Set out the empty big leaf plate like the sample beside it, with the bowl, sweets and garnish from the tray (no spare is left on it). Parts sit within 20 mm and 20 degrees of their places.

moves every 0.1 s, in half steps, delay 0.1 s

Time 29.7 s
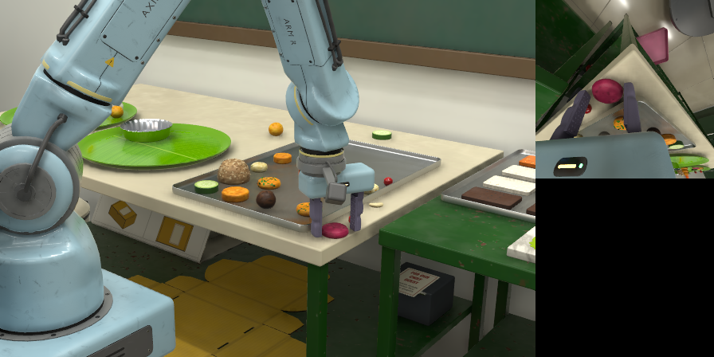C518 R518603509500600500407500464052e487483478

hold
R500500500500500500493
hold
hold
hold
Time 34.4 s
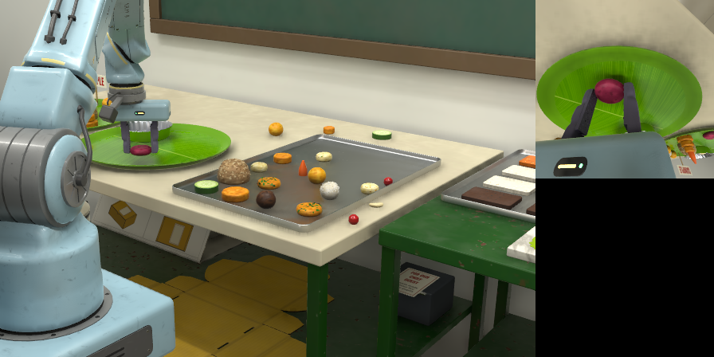C518 R433599597500600500400500498040e444495536

R500516500
hold
R500502500500500500506
hold
hold
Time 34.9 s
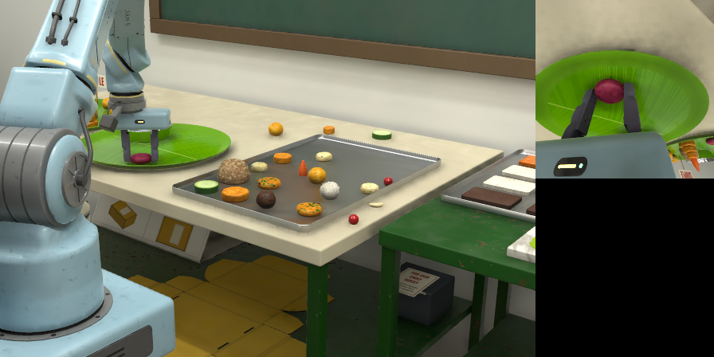C518 R433601597499600500400499498046e444496537

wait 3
R498500500
R496496500
R498484500
R502472496e507486486
R521462477
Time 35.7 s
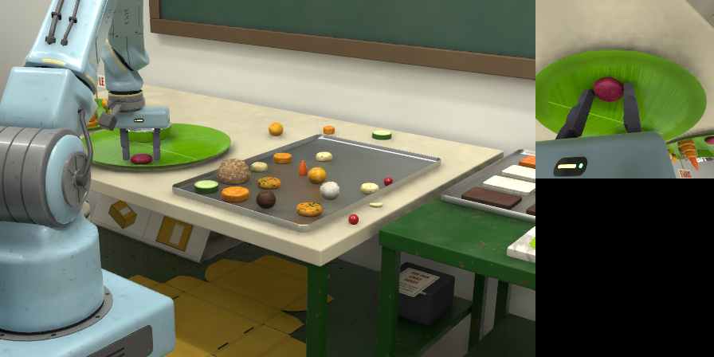C518 R433598597500600500400500498046e445494535

R541458453500502500510
R556464434
R564478426
R570488424
R569492422
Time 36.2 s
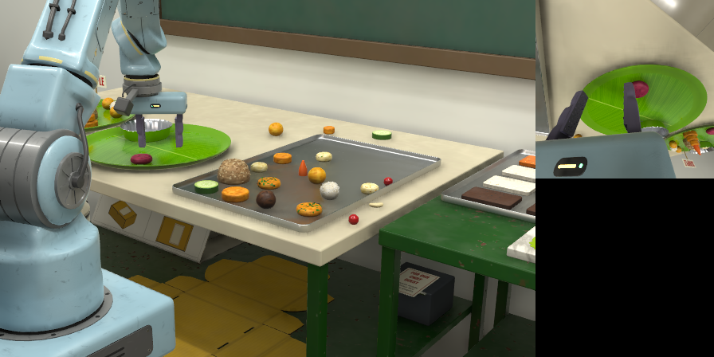C518 R448590580500600501400500499056e452483520

R569496422
R569496420
R569498422
R568500424
R564504428
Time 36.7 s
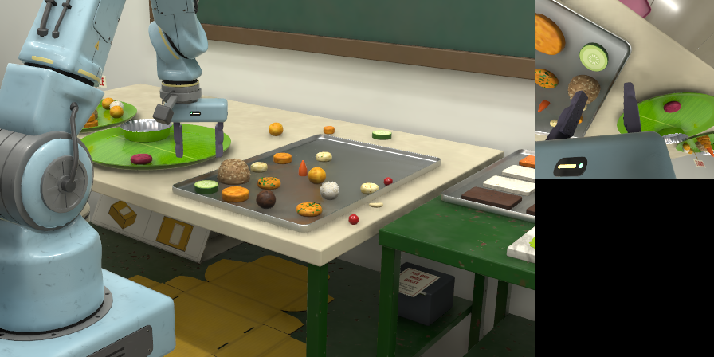C518 R468590559500600501400500499056e459477506

R556506434
R541512451
R530516466
R515516483
R506512496
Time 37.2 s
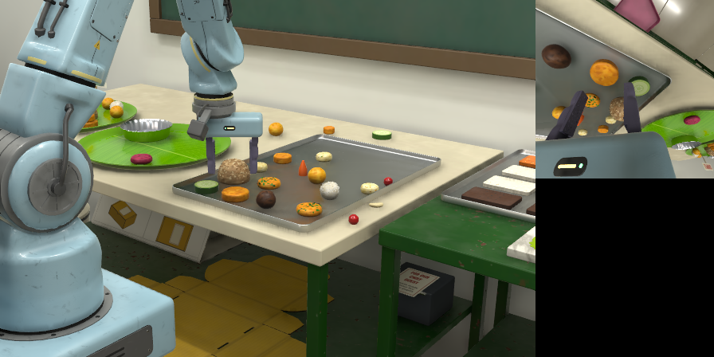C518 R478593547500600501400500499056e464476500

R500508500
hold
hold
hold
R500512500
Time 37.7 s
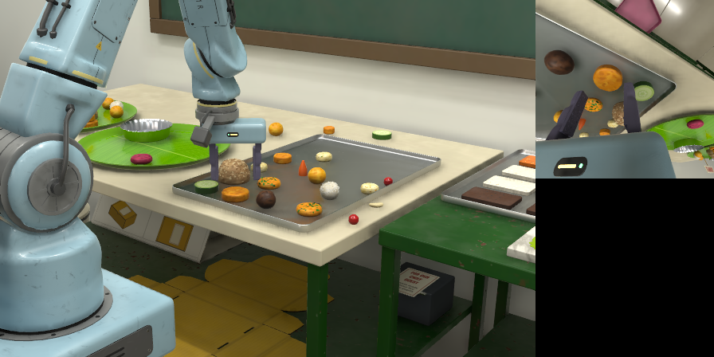C518 R478594547500600500400500499056e464477501

R500526500
R500532502
R500530500
R502520500
R500512500
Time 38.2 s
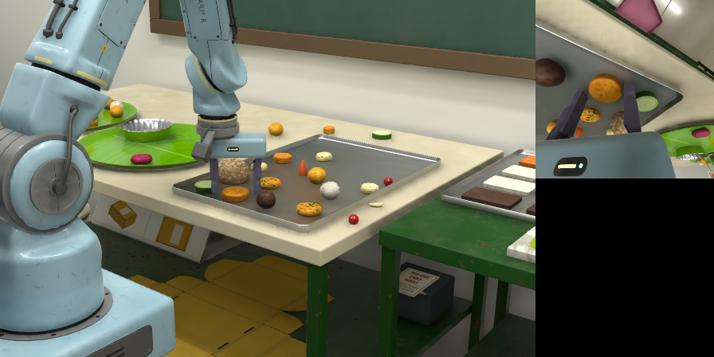C518 R478601547500600500400500499056e467480506

R504506500
R506502500
R506500500
hold
hold
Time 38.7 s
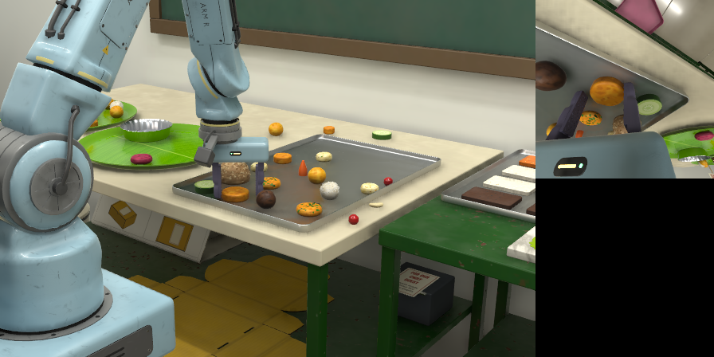C518 R479602547500600500400500499056e468481506

R500498500498500500492
hold
R500500500500500500500
hold
hold
R500500500500500500496
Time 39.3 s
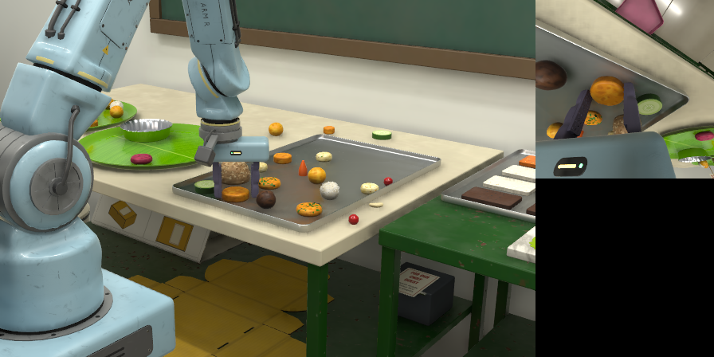C518 R479602547500600500400500499046e468481506

hold
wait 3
R500494500
R500488500
R500476500
R500468502
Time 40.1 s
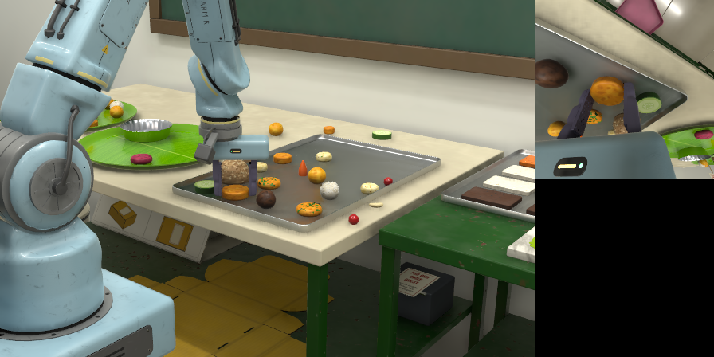C518 R479600547500600500400500499045e466479504

R500470500
R500478500
hold
hold
R500500500
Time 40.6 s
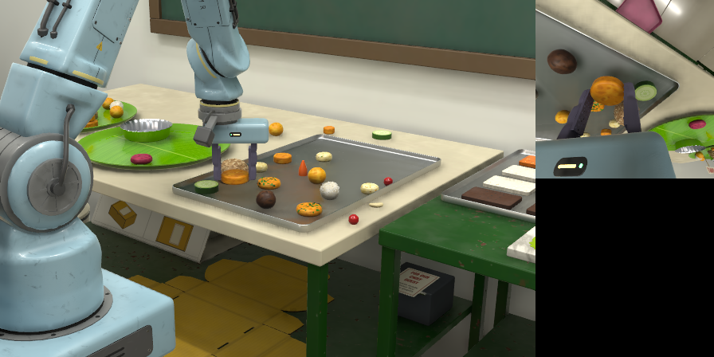C518 R479594547500600500400500499045e464477501

hold
R500498502
R497486510500498500500
R489474523500494500500
R475472548500488500500
R460480573500480500500
